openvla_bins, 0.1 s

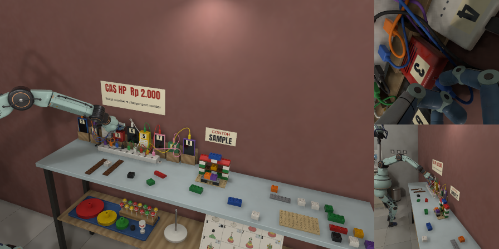R -423 34 1651, 21 37 90, 32 -90 29, 21, tips 0 27 98, 13 5 131, -12 8 132. Base. Camera 829, 4 -92 -39

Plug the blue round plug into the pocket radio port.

128 128 128 128 128 128 10 128 128 128 128 128 128 128 128 128 128 128 128
